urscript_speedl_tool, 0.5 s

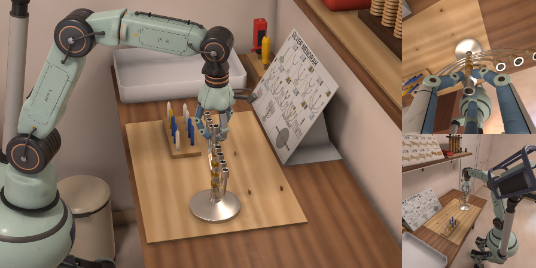R 37 946 1466, 0 100 0, -65 0 -76, 23, tips 0 -19 146, 18 3 145, -11 17 145. Base. Camera 1201, 0 54 84, 100 0 0

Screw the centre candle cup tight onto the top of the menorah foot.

speedl(in_tool([0.001, -0.001, 0.003, 0.01, 0.00, -0.09]), a=5)
rq_move(242)
set_thumb([0.002, 0.000, -0.001])
set_index([-0.005, 0.010, 0.002])
set_middle([-0.005, -0.013, -0.004])
set_base([0.000, 0.000, 0.000])
